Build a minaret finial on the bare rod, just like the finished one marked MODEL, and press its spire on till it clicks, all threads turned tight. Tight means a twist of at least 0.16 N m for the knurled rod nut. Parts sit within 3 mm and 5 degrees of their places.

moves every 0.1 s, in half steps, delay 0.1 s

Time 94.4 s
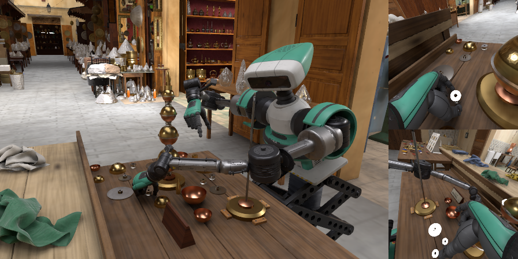C517 R513585536540591485466500406072t515488623i515605624m506544574r490540566l479539559e524574641 L458639508511591541596500473023t515479624i515426625m506456574r490460566l478461560e555586455

Lt500489500i500511500
Li501509500
Lt500498499i501502499m500500499r500500499
Lt500494498i501506498m500500497r500500497l501500498
Lt500491497i501508497
Lt500495499i500504499m500500497r500500497l501499497
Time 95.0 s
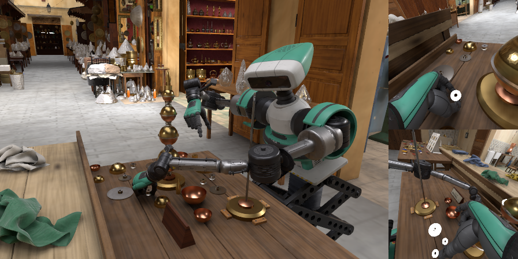C517 R513585536540591485466500406072t515488623i515605624m506544574r490540566l479539559e524574641 L458639508511591541596500473012t516472624i515435625m506456572r490460565l479461558e555586455

Li500504499m500500497r500500497
Lm500500497r500500497l500500498
L500488500m500500497l500500498
L501470499m500500497r500499498
L510442496e505466474
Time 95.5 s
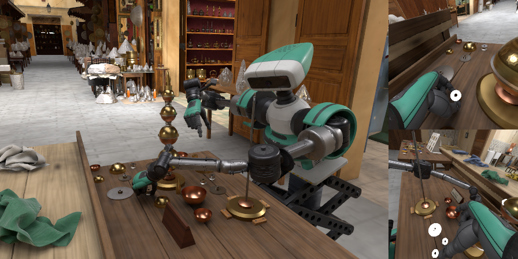C517 R513585536540591485466500406072t515488623i515605624m506544574r490540566l479539559e524574641 L458638508511591540596500473012t515472624i515434625m506456568r490460561l479460555e555586455

L524420493t500494499i501505499l500499499e515454459
L542412483500502500500t500493499i501506499r500499499e528454443
L556414477501506499500t500492498i501507498m500500499r500499498l500499499e538458436
L565418474501508499500t500492498i501509498m500499498l500499498
L568418474500510497500t501491497i501510497m500499498r500499498
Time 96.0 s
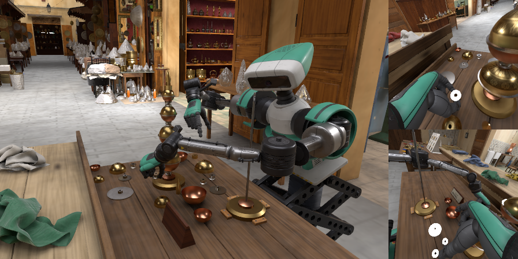C517 R513585536540591485466500406072t515488623i515605624m506544574r490540566l479539559e524574641 L469615503512591540595501470011t515471624i515435625m507456565r490458558l478459553e563573440

L569416472499510499500t501489497i502511497m500499498r500499498l500499498
L569416472501510499500
L566418472501510499500m500500499e546468461
L566418473501510499500m500500499r499499499e548466466
L568416474501510499500
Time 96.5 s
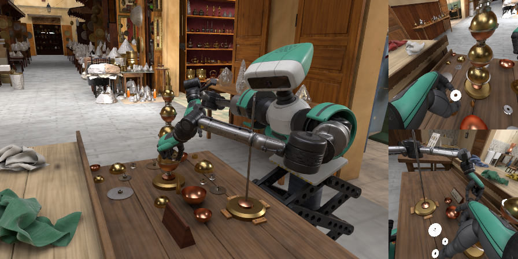C517 R513585536540591485466500406072t515488623i515605624m506544574r490540566l479539559e524574641 L486596497515591539593501464011t515471624i516435625m507455563r490458557l478458551e573566430

L569416472500510497500
L566418473500510497500
L566418473501510499500
L566418473500510500500e544476481
L569416472499510499500e539474485
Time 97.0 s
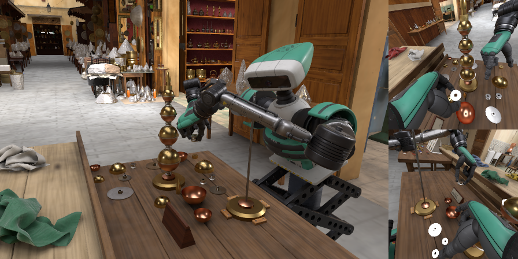C517 R513585536540591485466500406072t515488623i515605624m506544574r490540566l479539559e524574641 L504575489518591538590500456011t515471624i516435625m507455563r490457556l478458551e586560422

L569416472500510497500e535472490
L568416474501510499500
L566416473501508499500
L566416473501508499500
L566416473501510499500
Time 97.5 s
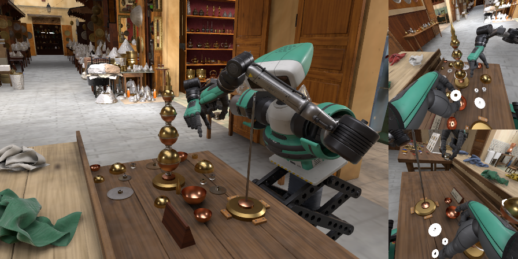C517 R513585536540591485466500406072t515488623i515605624m506544574r490540566l479539559e524574641 L524551481521591536586500449011t515471624i516435625m507455563r490457556l478458551e598553419

L568416474499510499500e521474501
L565420474499510499500e520472503
L562424474501508499500e513474504
L551438480501508499500e510480504
L535456484t502489497
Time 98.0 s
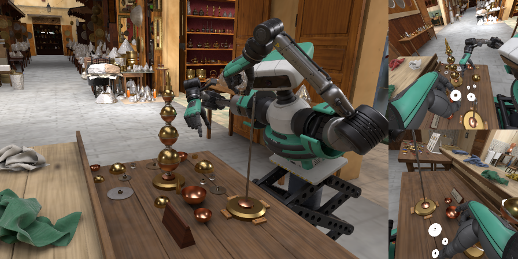C517 R513585536540591485466500406072t515488623i515605624m506544574r490540566l479539559e524574641 L540531474524591534582500443011t515471624i516435625m507455563r490457556l478458551e603547419

L518474493
L507490499
L501496499500502500500
L500498500
hold
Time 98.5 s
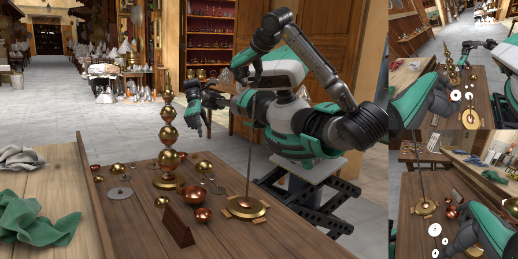C517 R513585536540591485466500406072t515488623i515605624m506544574r490540566l479539559e524574642 L543528473525591534581500442011t516471624i516435625m507455563r490457556l478458551e603546420

hold
hold
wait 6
L511500514
L523502528501500499500
L529504537
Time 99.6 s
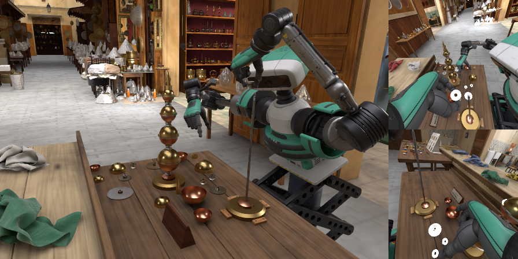C517 R513585536540591485466500406072t515488623i515605624m506544574r490540566l479539559e524574642 L544528475525591534581499442011t516471624i516435625m507455563r490457556l478458551e603546419

L527506535
L519512524
L509520511
L503524503
L500526500
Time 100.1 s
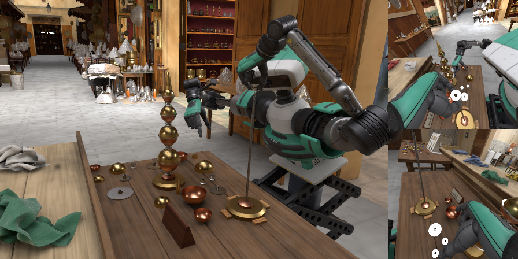C517 R513585536540591485466500406072t515488623i515605624m506544574r490540566l479539559e524574642 L549532482525591534581499442011t516471624i516435625m507455563r490457556l478458551e606548418

L500540500e523518491
L500558500e528526488
L501580499e537538486
L501594499e545540485
L501604499e548542491
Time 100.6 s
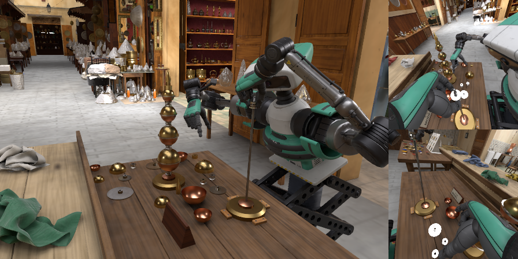C517 R513585536540591485466500406072t515488623i515605624m506544574r490540566l479539559e524574641 L549548482525591534581499442011t516471624i516435625m507455563r490457556l478458551e612554415

L500604500
L500606500
L501606499
L501604499
L500604500
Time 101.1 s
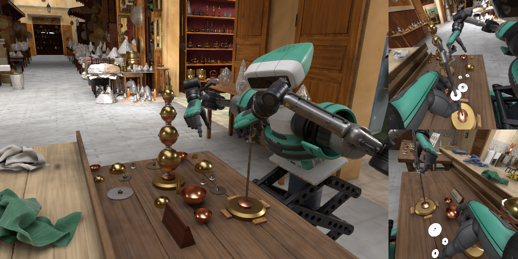C517 R513585536540591485466500406072t515488623i515605624m506544574r490540566l479539559e524574641 L549577482525590534581499442011t516471624i516435625m507455563r490457556l478458551e624564414

L500606500
L503604500
L503604500
L500604500
L500604500e507512501
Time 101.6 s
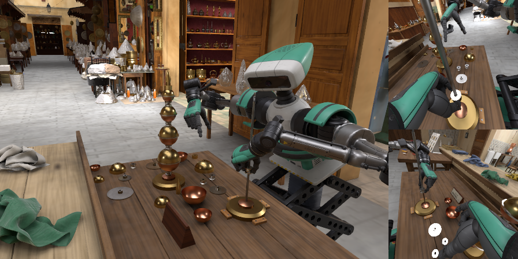C517 R513585536540591485466500406072t515488623i515605624m506544574r490540566l479539559e524574641 L549605482526590535581500442011t516471624i516435625m507455563r490457556l478458551e631571414

L501600499
L501582499
L500564500
L500542500t500490498
L500526500
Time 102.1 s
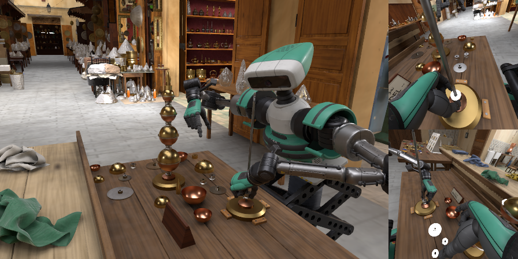C517 R513585536540591485466500406072t515488623i515605624m506544574r490540566l479539559e524574641 L549627482525590535581500442011t516470624i516435625m507455563r490457556l478458551e631575414

L500512500
hold
hold
hold
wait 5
R503506486500504500500 Lt500494499i501506499
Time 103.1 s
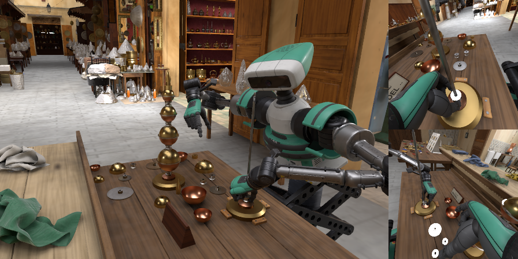C517 R513585536540591485466500406072t515488623i515605624m506544574r490540566l479539559e524574641 L549630482525590535581500442011t516471624i516435625m507455563r490457556l478458551e631576414

R504514470500510500500 L501498499t500499500i500501500
R504524448500518500500 Lt500501500i500499500
R505534432500524500500 L499498496t500502500i500499500
R501544422500528500500 L490494485t500502500i500499500
R495554419500530500500e461522448 L480488472t500503500i500498500
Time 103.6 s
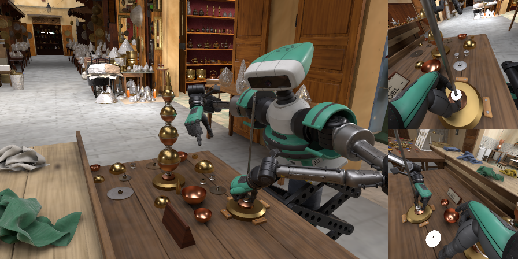C517 R514591524538591480453500412072t515488623i515605624m506544574r490540566l479539559e519578636 L548629481525590535581500442014t516472625i516433626m507455563r490457556l478458551e631576414

R489560422499530501500 L470482456t500509500i500492500m500501504r500501502l500501501
R482566429500530503500 L463478447t499514500i500487500m500502507r500502506l501502505
R474572438500532503500 L463478444500490500500t499517500i500483500m500502508r500501504l500501503
R466576447499532501500 L466480444500478500500t499517500i499483500m500500506r501503504l501502505
R463574458499530501500 L467482442500468500500i500489500m500499504r501502504l500500503
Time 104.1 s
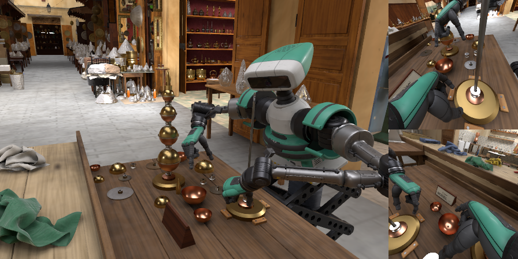C517 R509609505530591471431500428072t515488623i515605624m506544574r490540566l479539559e510585621 L539625468523590536584500446037t515489625i515416626m507457570r490459561l478459555e628575414

R463568469500526500500 L466480441499464501500m500499503l500500502
R469554480500520500500 L466480441499462501500r500500502l500500502
R477536489500514503500 L466482441499462501500r499499502l501501502
R489518494500508503500 L466482444499464501500
L466480444499464501500
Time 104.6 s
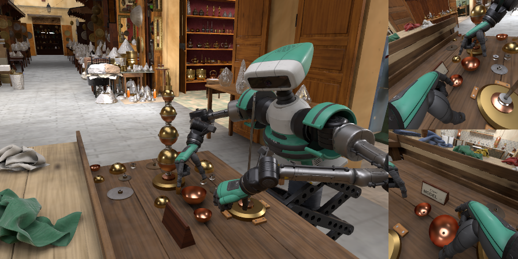C517 R500623498524591465419499442072t515488623i515605624m506544574r490540566l479539559e509594614 L528619451508590542598500480051t515498625i515409626m507456574r490460565l479461559e631574414

R500500500500502500500 L467482445499464501500
R500500503 L470484448499466499500
L477486461499474499500e496490499
L486490475499484501500
L493494487499492501500
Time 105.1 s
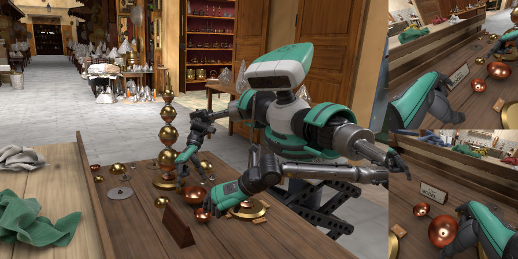C517 R500623498524591465418499442072t515488623i515605624m506544574r490540566l479539559e509594614 L521615440498591542600500505051t515498625i515409626m507456574r490460566l479461559e631573414

hold
hold
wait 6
R504508496
R506520491
R510530487e500508492
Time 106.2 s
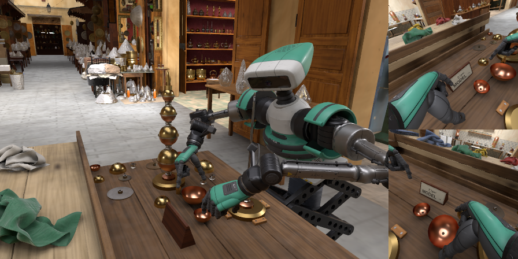C517 R500623498524591465418499442072t515488623i515605624m506544574r490540566l479539559e509594614 L521615439497591542600500507051t515498625i515409626m507456574r490460566l479461559e631572414

R511536486
R510530487
R508524491
R504512496
hold
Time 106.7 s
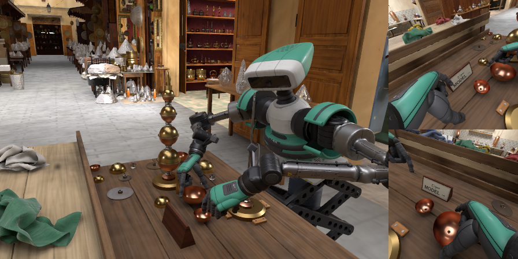C517 R503631494524591465418499442072t515488623i515605624m506544574r490540566l479539559e510597611 L521615439497591542600500507051t515498625i515409626m507456574r490460566l479461559e631572414

hold
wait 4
Rt500510502i500491502
R500500500
Ri500492501
Rt500503501i500497501
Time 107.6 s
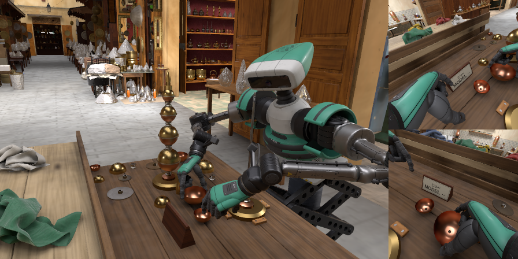C517 R503632494524591465418499442061t515495624i515598625m506544574r490540566l479539559e510598611 L521615439497591542600500507051t515498625i515409626m507456574r490460566l479461559e631572414

Rt500511502i500489502m500500498r500500499l500500499
Rt500519502i501481502m500500497r500500497l501500497
Rt500523502i501478502m500500497
Ri501479502m500500497r500500497l501501497
R501492501m500500497r500500497l501500498
R501474501m500500497l500500498
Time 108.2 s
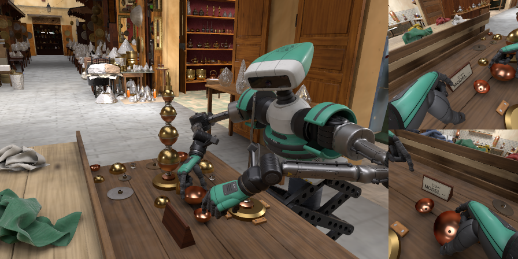C517 R503632494524591465418499442059t515496625i515597626m506544570r490540562l479540556e510598611 L521615439497591542600500507051t515498625i515409626m507456574r490460566l479461559e631572414

R504446499500498500500m500500497r500500497l500500498
R508416497
R517400494500492500500t502522502m500500497r500501497l500501498
R527394493500484500500e479456482
R531392491500480500500m500500497l500501498
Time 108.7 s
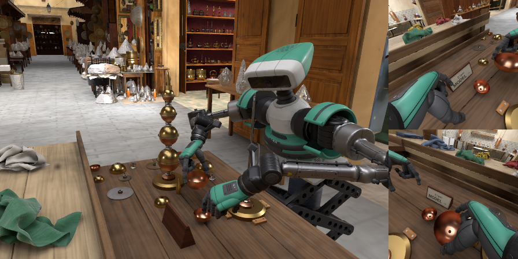C517 R507610493526591467422499437059t515496625i515597626m506544565r490541558l479541553e506590608 L521615439497591542600500507051t515498625i515409626m507456574r490460566l479461559e631572414

R531390491500478500500m500501498r499501499
R531390491500478500500
R531390491500478500500
R532392490500476500500m500500499r500501499l500501499e484450459
R532392490500476500500e488446458
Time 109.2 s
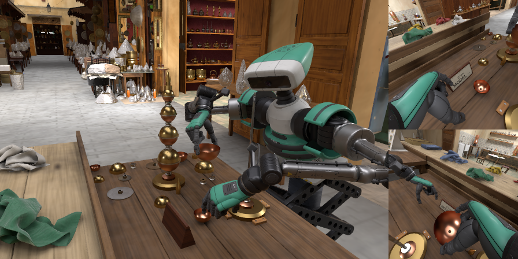C517 R514584492531591472435499424060t515496625i515597626m506545563r490541557l478541551e502581601 L521615439497591542600500507051t515498625i515409626m507456574r490460566l479461559e631572414

R532392490500478500500
R534390491499478499500
R534392491500478497500
R531392491500478500500
R532392490500478500500
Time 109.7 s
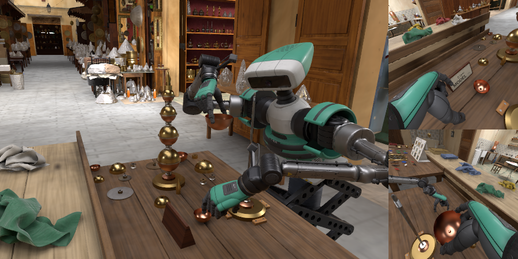C517 R523556489537591480452500412060t515496625i515597626m506545562r490542556l478542551e500567588 L521615439497591542600500507051t515498625i515409626m507456574r490460566l479461559e631572414

R532392490500478500500
R532392490500478500500
R531398491500480500500e525430455
R527412493499484499500
R520434494497488500500
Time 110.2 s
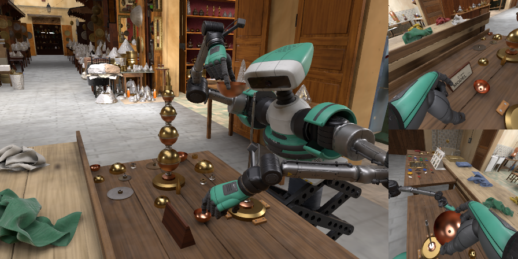C517 R532528487539591488470501405060t515496625i515597626m506545562r490542556l478542551e504549573 L521615439497591542600500507051t515498625i515409626m507456574r490460566l479461559e631572414

R511458497499492501500
R506482500500496500500
hold
hold
R500500500
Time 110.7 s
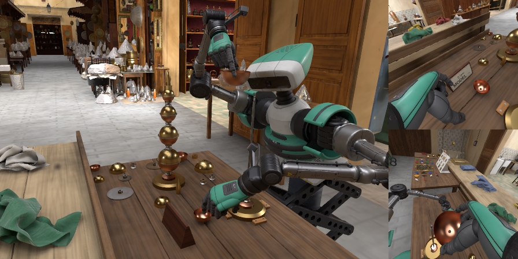C517 R534521487540591490475500403060t515496625i515597626m506545562r490542556l478542551e508542569 L521615439497591542600500507051t515498625i515409626m507456574r490460566l479461559e631572414

R508500497
R524500493e503494503
R541500490e506484508
R555500487497502500500e507480507
R556504485
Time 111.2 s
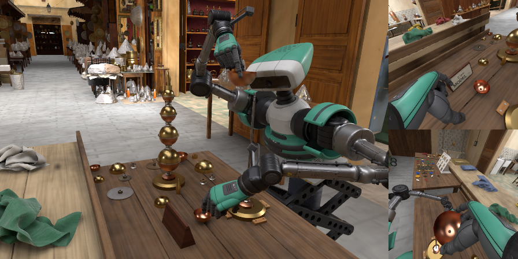C517 R540521485540591489475500403060t515496625i515597626m506545562r490542556l478542551e508541569 L520615439497591542600500507051t515498625i515409626m507456574r490460566l479461559e631572414

R548506488
R534510491
R518516496
R508520500
R501522501
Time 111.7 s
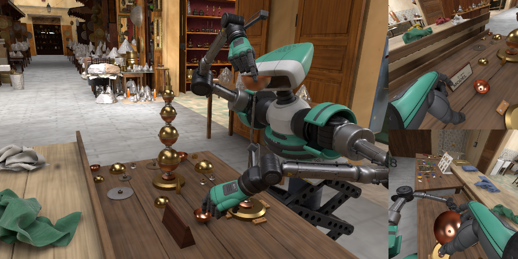C517 R550525482540591488474499403060t515496625i515597626m506545562r490542556l478542551e509540568 L521615439497591542600500507051t515498625i515409626m507456574r490460566l479461559e631572414

R499530501
R500542500
R500560500e482546504
R499580501e477560512
R500594500e478562520
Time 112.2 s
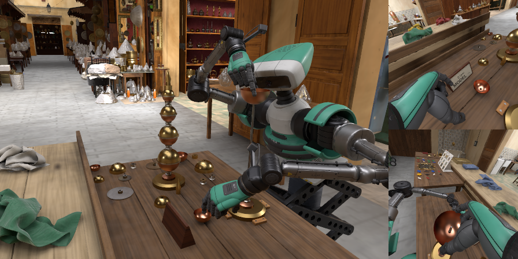C517 R550537482540591488474499403060t515496625i515597626m506545562r490542556l478542551e506547569 L521615439497591542600500507051t515498625i515409626m507456574r490460566l479461559e631572414

R501600501e480562526
R500602500e485560524
R500600500e488558527
R500600500e490558527
R500600500e495556526
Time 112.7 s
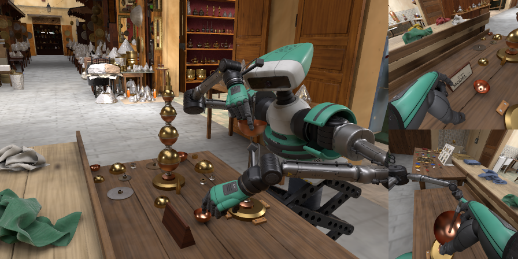C517 R549567482540591488474499403060t515496625i515597626m506545562r490542556l478542551e500567577 L521615439497591542600500507051t515498625i515409626m507456574r490460566l479461559e631572414

R501600501
R501600501
R500600500
R500600500
R501600501
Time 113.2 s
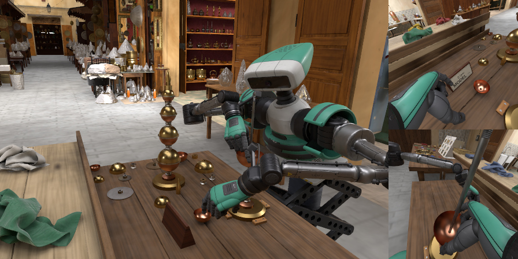C517 R550591482541591488475499403060t515496625i515597626m506545562r490542556l478542551e500579583 L521615439497591542600500507051t515498625i515409626m507456574r490460566l479461559e631572414

R501598501e509544525
R500588500e509536523
R500568500
R500548500
R501532501
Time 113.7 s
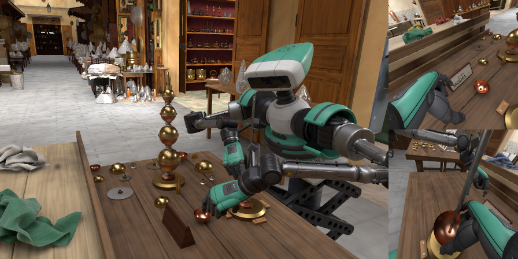C517 R550614482541591488475499403060t515496625i515597626m506545562r490542556l478542551e503591588 L521615439497591542600500507051t515498625i515409626m507456574r490460566l479461559e631572414

R501518501
hold
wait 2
R500502500t501521502i500481502r500501500
Rt501515502i500487502m500500502
Rt500505501i500498501m500499505r500499502l500499501
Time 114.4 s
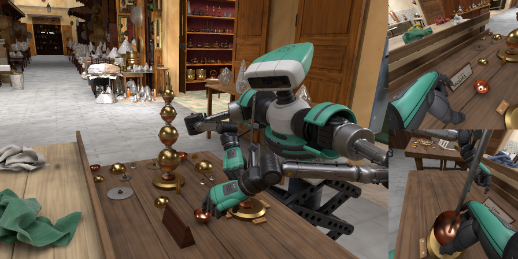C517 R550617482541591488475499403060t516496625i515597626m506545562r490542556l478542551e503593589 L521615439497591542600500507051t515498625i515409626m507456574r490460566l479461559e631572414

Rt499496499i501504499m500500507r500499504l501498503
Rt499493499i501506499m500501507r500499506l501498506
Ri500505499m500500506r500499504
Rt499496499i500504499m500499505r500500502
Rr500500502l500500502
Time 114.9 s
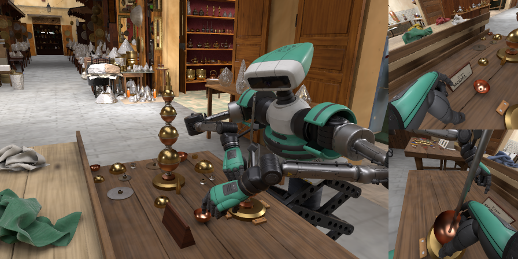C517 R550618482541591488475499403070t516490624i516604624m506545571r490541562l479540556e504593589 L521615439497591542600500507051t515498625i515409626m507456574r490460566l479461559e631572414

Rr500500502
R487494504t500508501i500495501r500499504l500499503
R461486512t500511501i500489501
R438478520t500512501i500489501
R435478529t500510498i499488495
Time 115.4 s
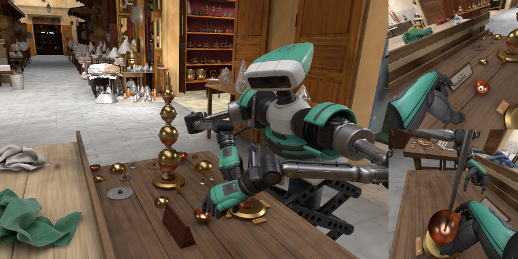C517 R544616484541591488475499403058t515497624i515597625m506543574r490540566l478539560e503592592 L521615439497591542600500507051t515498625i515409626m507456574r490460566l479461559e631572414

R442480544t500510492i500487487
R453480566500504500500t501513483i501487483
R460480584499506499500t500510485i501489488e521476596
R463480595499508499500t500509490i501490495
R466480601501508499500t500509497i500498500
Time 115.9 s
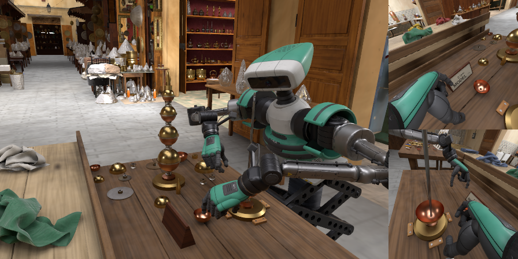C517 R529610503540590485470497405028t516516608i516574608m506543574r490540566l478539560e508586616 L521615439497591542600500507051t515498625i515409626m507456574r490460566l479461559e631572414

R467480602501508499500t500504498i500497498m500500499r500500499l501500499
R467480602501508499500t500500499i500498499m501500500r499500500l501500500
R466482601501508499500t501502500i501496500m500500501r499500500
R463482601501506499500m500500501r500500501
R458484599500506500500t501503500
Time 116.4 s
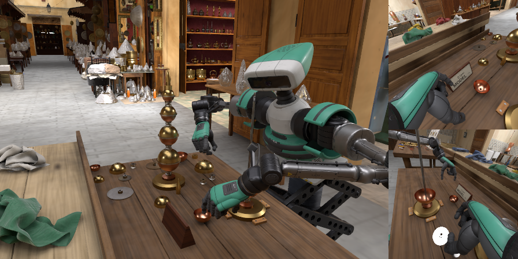C517 R520605530540590482463498407020t517522607i517570608m506543575r490540566l479539560e526576643 L521615439497591542600500507051t515498625i515409626m507456574r490460566l479461559e631572414

R453488599500508500500t500501499i500498499m500500499r501500500
R447492597501508499500t500506498i501492497m500500497r500500497l500501498
R440496592500508497500t500499500i500499500m500500499r500500499l500501500
R434500587500508497500t500500501i499502501m500500501e545478519
R429504581501508499500r500500501l500500501e530490512
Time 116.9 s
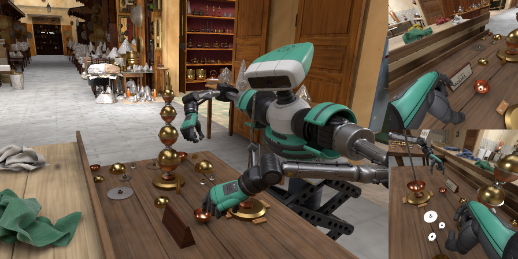C517 R507603552539590479456497410015t517525606i518566607m506543573r490540565l479540559e543565654 L521615439497591542600500507051t515498625i515409626m507456574r490460566l479461559e631572414

R423510576500508500500r500500501e510500504
R416514566500508500500i500501500
R407512552500508500500 L500498500
R401516538501508499500
R396516518503508500500
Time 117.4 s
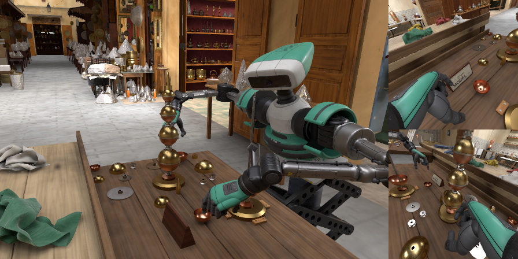C517 R484606569538589475450497414017t517524607i517569608m506543574r490540566l479539560e544565654 L521615439497591542600500507051t515498625i515409626m507456574r490460566l479461559e631572414

R394516500501508501500
R395514484501508501500
R398514470500510500500
R403516456500510500500
R409520444500510503500
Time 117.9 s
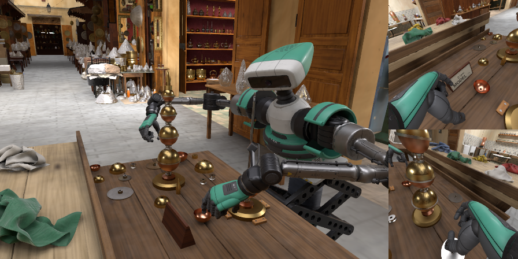C517 R453610565537589472443498418017t517524607i517569608m506543574r490540566l479539560e521578638 L520615439497591542600500507051t515498625i515409626m507456574r490460566l479461559e631572414

R419526431500510503500
R430530423501508501500e446520418
R443536413501508501500e454512421
R454538407500510503500
R464540403500510503500
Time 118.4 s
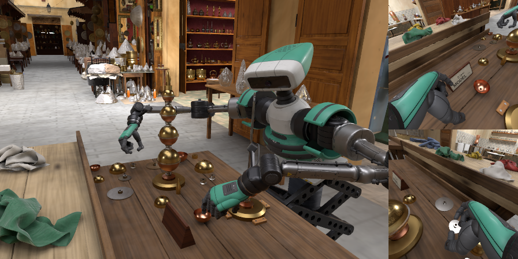C517 R437618547535589470438498422017t517524607i517569608m506543574r490540566l479539560e509583621 L520615439497591542600500507051t515498625i515409626m507456574r490460566l479461559e631572414

R474542401500510503500
R479544398500510503500
R481544400500510500500
R482542404500510500500
R485534418499508501500
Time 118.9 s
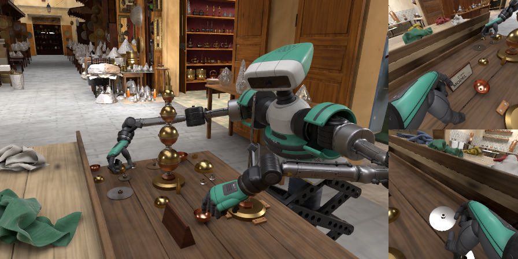C517 R430629522532589467432498427017t517524607i517569608m506543574r490540566l479539560e503587600 L520615439497591542600500507051t515498625i515409626m507456574r490460566l479461559e631572414

R490524439500506503500
R494514460500504503500
hold
hold
R500500500
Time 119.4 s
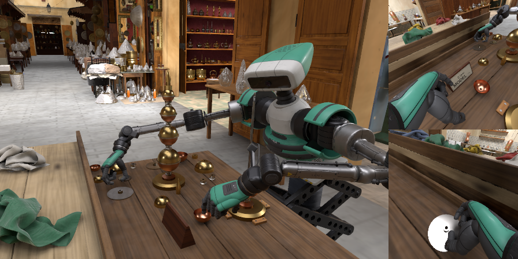C517 R427634510530589466429497430017t517524607i517569608m506543574r490540566l479539560e502588586 L520615439497591542600500507051t515498625i515409626m507456574r490460566l479461559e631572414

hold
hold
R504508496
R507520493
R511532489
